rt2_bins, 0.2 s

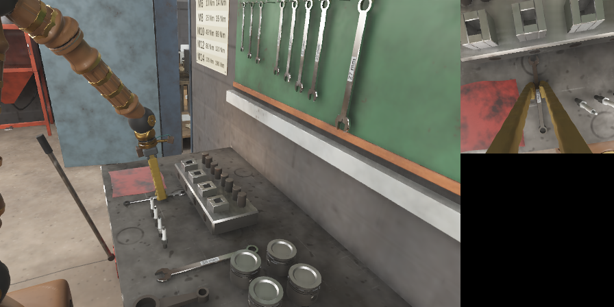R 556 314 22, 15 0 -99, -2 -100 0, 12. Camera 345 -759 689, 39 82 -41, 91 -42 4

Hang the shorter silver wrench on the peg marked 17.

0 126 128 134 129 127 128 255
